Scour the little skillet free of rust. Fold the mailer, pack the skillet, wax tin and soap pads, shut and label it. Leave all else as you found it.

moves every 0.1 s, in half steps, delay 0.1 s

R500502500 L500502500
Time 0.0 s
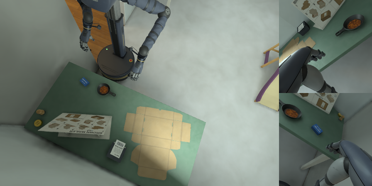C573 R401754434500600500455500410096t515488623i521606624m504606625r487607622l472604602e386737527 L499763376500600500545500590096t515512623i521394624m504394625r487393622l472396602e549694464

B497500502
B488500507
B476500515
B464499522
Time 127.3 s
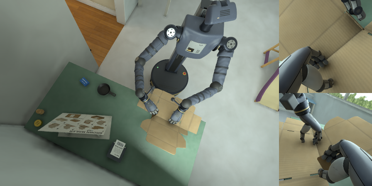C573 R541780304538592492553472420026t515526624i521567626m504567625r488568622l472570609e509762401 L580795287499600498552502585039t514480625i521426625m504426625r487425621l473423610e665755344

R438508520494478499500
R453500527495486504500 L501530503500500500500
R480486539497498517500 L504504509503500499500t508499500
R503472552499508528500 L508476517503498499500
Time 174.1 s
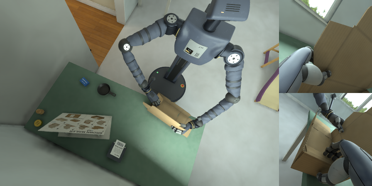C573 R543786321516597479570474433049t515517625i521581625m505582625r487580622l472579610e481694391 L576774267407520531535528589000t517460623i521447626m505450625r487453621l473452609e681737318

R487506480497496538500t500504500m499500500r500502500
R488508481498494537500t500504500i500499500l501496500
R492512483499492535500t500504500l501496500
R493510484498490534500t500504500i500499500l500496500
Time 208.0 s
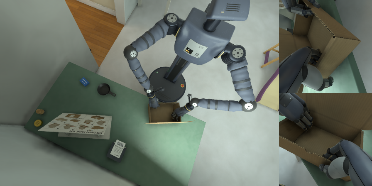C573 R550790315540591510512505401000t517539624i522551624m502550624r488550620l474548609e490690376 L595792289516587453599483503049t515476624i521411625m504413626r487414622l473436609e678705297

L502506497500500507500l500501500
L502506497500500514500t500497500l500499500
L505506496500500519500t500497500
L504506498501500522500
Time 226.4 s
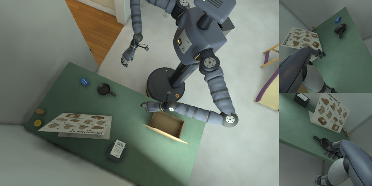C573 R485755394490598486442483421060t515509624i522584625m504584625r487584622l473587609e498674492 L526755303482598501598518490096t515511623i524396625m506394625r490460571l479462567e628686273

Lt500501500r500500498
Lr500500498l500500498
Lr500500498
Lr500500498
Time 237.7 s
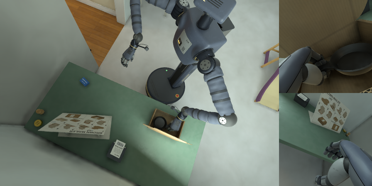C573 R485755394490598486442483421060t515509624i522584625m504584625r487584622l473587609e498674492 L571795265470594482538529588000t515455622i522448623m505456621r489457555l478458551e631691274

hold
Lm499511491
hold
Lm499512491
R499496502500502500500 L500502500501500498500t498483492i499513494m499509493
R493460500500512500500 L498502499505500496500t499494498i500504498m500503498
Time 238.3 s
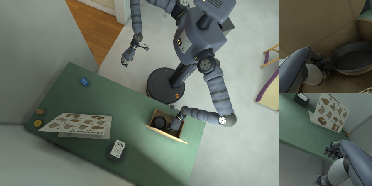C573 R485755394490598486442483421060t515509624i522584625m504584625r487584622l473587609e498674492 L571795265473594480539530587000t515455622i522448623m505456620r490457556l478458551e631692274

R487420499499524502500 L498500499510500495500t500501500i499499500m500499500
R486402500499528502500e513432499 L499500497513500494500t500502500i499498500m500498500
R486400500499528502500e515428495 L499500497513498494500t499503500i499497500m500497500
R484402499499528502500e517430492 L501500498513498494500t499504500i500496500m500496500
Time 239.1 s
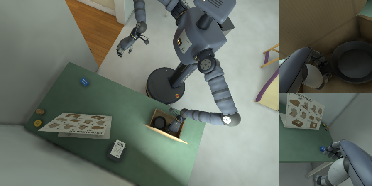C573 R479718394483598489418480447060t515509624i522584625m504584625r487584622l473587609e503651490 L570794265480598495540513591018t515469623i522434625m506438623r490458558l478460553e634687275

R498482499500506500500 L502454501t500512500i501499500m500494501r500500502l500500502
L501434503t500497500m500504501r500500502
L503422507t500492501l501500502
L505410510503500499500t501492500i500499500r500500502
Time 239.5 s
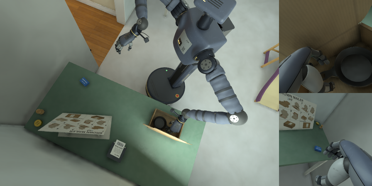C573 R478711394482598490414479453060t515509624i522584625m504584625r487584622l473587609e505647489 L571785265481598499540509591049t514488624i524427625m506422625r490459563l478460557e639680276

L503404514503502499500r500500502l501500502
R500502500 L492408521502508501500t500498500
L478418528499516502500
L458434537497524501500
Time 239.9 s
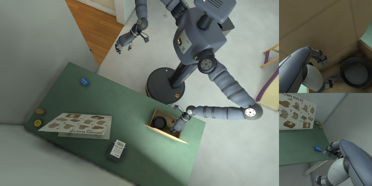C573 R478711394482598490414479453060t515509624i522584625m504584625r487584622l473587609e505647489 L571765268481598500542508590039t515481624i524427625m506426625r490459566l479460559e649667282

L442446544494532501500
L435452547494536501500
L434456549494536501500e493508493
L434456549493538503500
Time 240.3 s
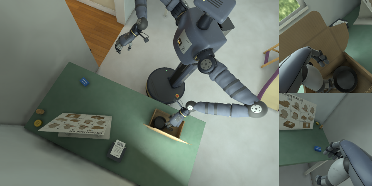C573 R478711394482598490414479453060t515509624i522584625m504584625r487584622l473587609e505647489 L559751277481598501561511579039t515480624i524426625m506426625r490459566l479460559e650663284

L434454549493538503500
L433454550494536501500
L433454550494536501500
L434454549493538503500
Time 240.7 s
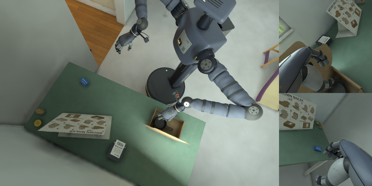C573 R478711394482598490414479453060t515509624i522584625m504584625r487584622l473587609e505647489 L545741288480598501580515558039t515480624i524426625m506426625r490459566l479460559e646667280

L434454549493538503500
L434454549494536501500
L434454549494536501500
L433454550493538503500
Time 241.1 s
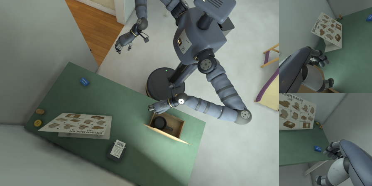C573 R478711394482598490414479453060t515509624i522584625m504584625r487584622l473587609e505647489 L530730299480598502593518533039t515480624i524426625m506426625r490459566l479460559e637677276

L432454549493538503500
L433454548493538503500e409560491
L434454549493536503500e403548496
L433454550492536502500e392538503
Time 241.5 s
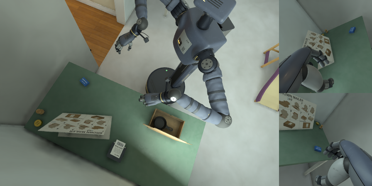C573 R478711394482598490414479453060t515509624i522584625m504584625r487584622l473587609e505647489 L515720310479598504598520504039t515480624i524426625m506426625r490459566l479460559e620691272

L440458547493534500500
L463474529497522501500
L488492509
hold
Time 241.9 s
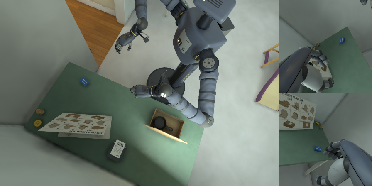C573 R477711395482598490414479453060t515509624i522584625m504584625r487584622l473587609e505647489 L503711319480598504596520481039t515480624i524426625m506426625r490459566l479460559e601698273

hold
hold
hold
R497504501 L497504501
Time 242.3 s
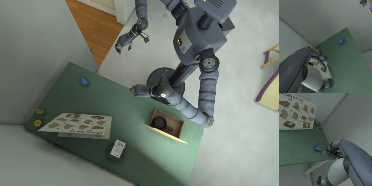C573 R478711394482598490414479453060t515509624i522584625m504584625r487584622l473587609e505647489 L503711318480598505596521481039t515480624i524426625m506426625r490459566l479460559e601698273

L498504499
R500502500 L500504500
hold
hold
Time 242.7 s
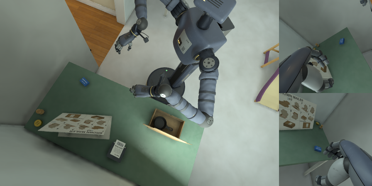C573 R477711394482598490414479453060t515509624i522584625m504584625r487584622l473587609e505647489 L503711318480598504596521481039t515480624i524426625m506426625r490459566l479460559e601698273

hold
Re496514507 L500502500
Re485544512
Re479566515
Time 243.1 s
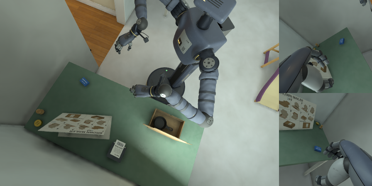C573 R477711394482598490414479453060t515509624i522584625m504584625r487584622l473587609e504648489 L503711318480598505596521481039t515480624i524426625m506426625r490459566l479460559e601698273

Re480570509
Re483570508
Re485570505
Re487570501
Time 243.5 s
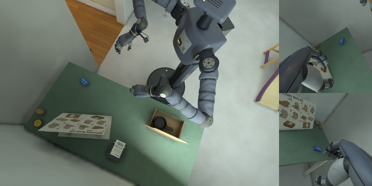C573 R477711394482598490414479453060t515509624i522584625m504584625r487584622l473587609e500664492 L503711318480598504596521481039t515480624i524426625m506426625r490459566l479460559e601698273

Re489572495
Re491570492
Re493570489 Le497498501
Re496572483
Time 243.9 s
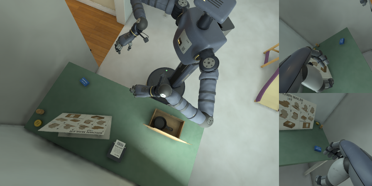C573 R477711394482598490414479453060t515509624i522584625m504584625r487584622l473587609e497679491 L503711318480598504596521481039t515480624i524426625m506426625r490459566l479460559e601698273

Re498572480
Re500572477
Re503572473
Re505572465
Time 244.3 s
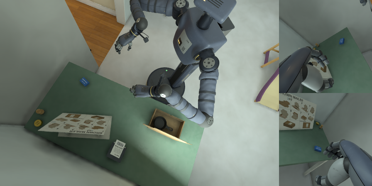C573 R477711394482598490414479453060t515509624i522584625m504584625r487584622l473587609e497696487 L503711318480598504596521481039t515480624i524426625m506426625r490459566l479460559e601698273

Re508572460
Re512572454
Re513560456
hold
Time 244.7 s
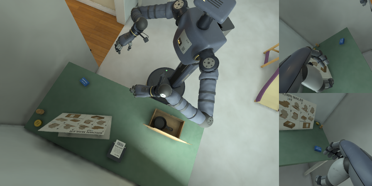C573 R477711394482598490414479453060t515509624i522584625m504584625r487584622l473587609e499712479 L503711318480598504596521481039t515480624i524426625m506426625r490459566l479460559e601698273

hold
hold
B502500500
B507500499
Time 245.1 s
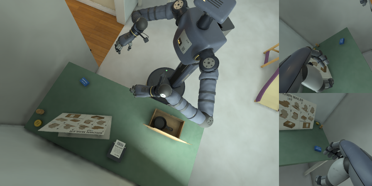C573 R477711394482598490414479453060t515509624i522584625m504584625r487584622l473587609e501716477 L503711318480598504596521481039t515480624i524426625m506426625r490459566l479460559e601698273

B515500497
B523500495
B530500494
B537500492
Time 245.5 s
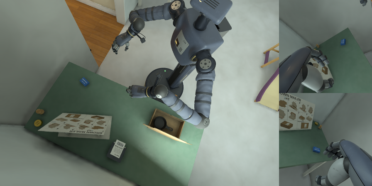C573 R470711393482598490414479454060t515509624i522584625m504584625r487584622l473587609e495716476 L495711317479598505596521480039t515480624i524426625m506426625r490459566l479460559e594698271

B544500491
B550499490
B556499489
B560499489
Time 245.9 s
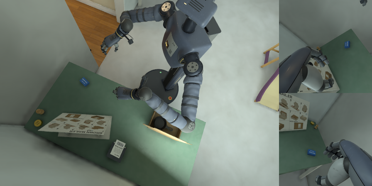C573 R451711391481598491412479457060t515509624i522584625m504584625r487584622l473587609e479716473 L473711314480598505595521477039t515480624i524426625m506426625r490459566l479460559e573698266

B564499490
B567499488
B570499488
B571499487
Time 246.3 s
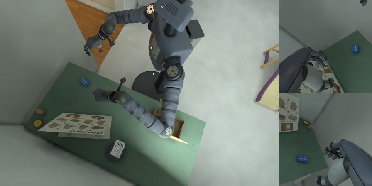C573 R423711388481598491411479460060t515509624i522584625m504584625r487584622l473587609e455716469 L443711311480598506594521474039t515480624i524426625m506426625r490459566l479460559e541698259

B571499487
B571499487
B569499488
B567499488
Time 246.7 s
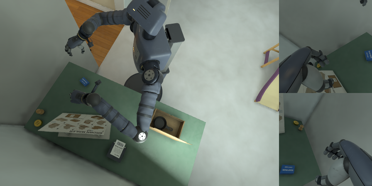C573 R392711386481598492409479464060t515509624i522584625m504584625r487584622l473587609e428716466 L409711308480598507593521470039t515480624i524426625m506426625r490459566l479460559e505698252

B564499488
B560499489
B555500491
B550500492
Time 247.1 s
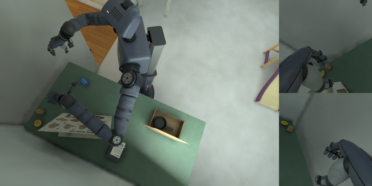C573 R365711386481598493408479467060t515509624i522584625m504584625r487584622l473587609e403716464 L379711307481598508592521467039t515480624i524426625m506426625r490459566l479460559e472698248

B544500491
B538500491
B531500494
B523500495
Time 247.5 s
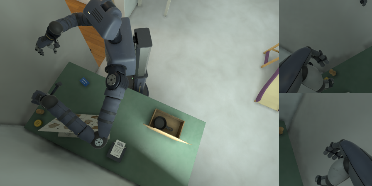C573 R347711386481598493407480469060t515509624i522584625m504584625r487584622l473587609e386716463 L359711307481598508591521465039t515480624i524426625m506426625r490459566l479460559e450698245

B515500497
B507500499
B501500502
B499500508
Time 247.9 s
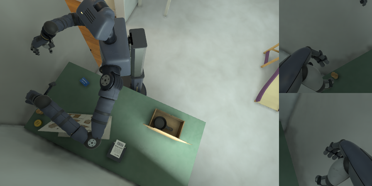C573 R341711386481598493407480469060t515509624i522584625m504584625r487584622l473587609e379716463 L353711307481598508591521464039t515480624i524426625m506426625r490459566l479460559e441698244

B500500517
B500500526
R498504496 L498504496 B500500534
B500500541
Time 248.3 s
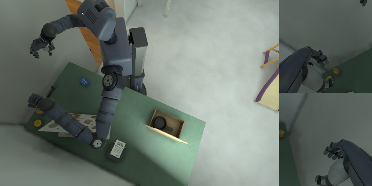C573 R342711378481598492409479464060t515509624i522584625m504584625r487584622l473587609e376716459 L358711300480598507593521469039t515480624i524426625m506426625r490459566l479460559e448698243

L504502498 B500500548
B500500554
R501502498500498500500 B500500560
L501502498 B500500566
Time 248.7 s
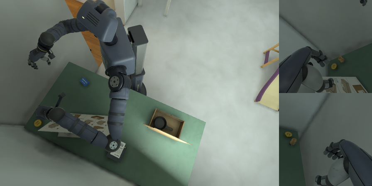C573 R344711358482598489416479451060t515509624i522584625m504584625r487584622l473587609e366716444 L372711283480598504596521484039t515480624i524426625m506426625r490459566l479460559e468698241

B500500571
B500500574
B500500577
B500500580
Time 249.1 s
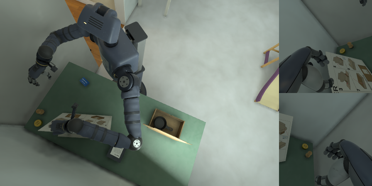C573 R352711330485598486429479433060t515509624i522584625m504584625r487584622l473587609e355716420 L395711263479598499598521505039t515480624i524426625m506426625r490459566l479460559e497698242

B500500582
B500500583
B500500583
B500500582
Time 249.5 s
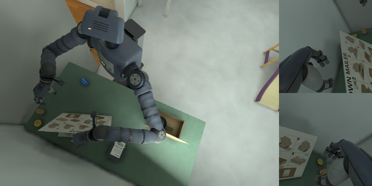C573 R368711301489598483447479417060t515509624i522584625m504584625r487584622l473587609e349716389 L427711247480598494593521529039t515480624i524426625m506426625r490459566l479460559e530698252

B500500581
B500500579
B500500575
B500500571
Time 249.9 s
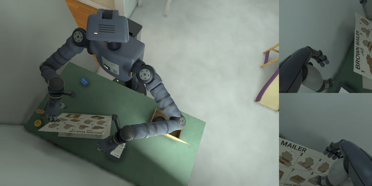C573 R390711278494598480469479407060t515509624i522584625m504584625r487584622l473587609e351716358 L460711239482598490584521551039t515480624i524426625m506426625r490459566l479460559e560698270

B500500567
B500500561
B500500555
B500500549
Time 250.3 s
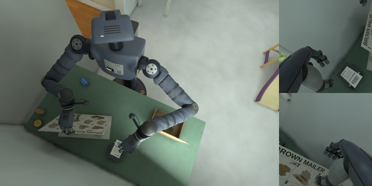C573 R412711263498598480488479403060t515509624i522584625m504584625r487584622l473587609e358716333 L488711239484598486572521566039t515480624i524426625m506426625r490459566l479460559e581698290

B500500542
L497502501 B500500534
R497502501 B500500527
B500500519
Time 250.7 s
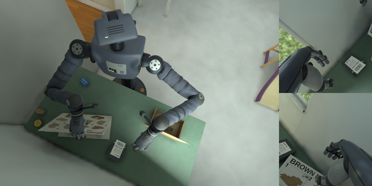C573 R426711257500598479499479402060t515509624i522584625m504584625r487584622l473587609e365716319 L505711242486598484563521574039t515480624i524426625m506426625r490459566l479460559e592698304

R497502501 B500500511
R497502501500502500500 L496500500
hold
hold
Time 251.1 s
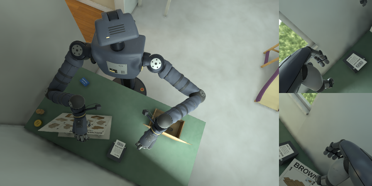C573 R430711256500598479502479402060t515509624i522584625m504584625r487584622l473587609e367716314 L509711243486598484561521576039t515480624i524426625m506426625r490459566l479460559e594698309

hold
L502504501
hold
hold
hold
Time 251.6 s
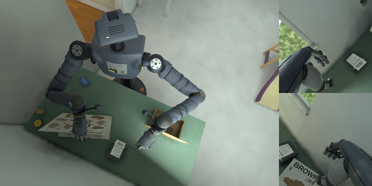C573 R429711256500598479501479402060t515509624i522584625m504584625r487584622l473587609e367716314 L508711243487598484561521576039t515480624i524426625m506426625r490459566l479460559e594698309

Ri500501500
Rt500496501i500506501m501503500r500497499
Rt500489501i501513501m501510501r501481492l502487500
Rt500483499i502515500m502517500r502460472l505464491
Rt500483498i502513499m502518500r502461454l507453467
Ri501508499m502513499r502477455l504467453
